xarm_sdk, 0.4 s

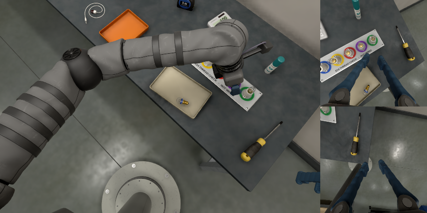R 420 -370 982, 1 0 -100, 1 -100 0, 34. L 614 -104 921, 15 -38 -91, -84 -54 9, 27. Camera 283 3 1531, 25 12 -96, 45 -89 0
right.set_servo_cartesian([419.9, -369.7, 982.1, 180.0, -0.4, 0.8])
right.set_gripper_position(230)
left.set_servo_cartesian([614.5, -103.7, 921.2, 174.5, -23.5, -55.0])
left.set_gripper_position(183)

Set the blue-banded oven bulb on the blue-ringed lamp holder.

right.set_servo_cartesian([420.0, -369.7, 982.1, 179.9, -0.3, 0.8])
left.set_servo_cartesian([590.2, -67.6, 914.8, 153.5, -7.9, -2.5])
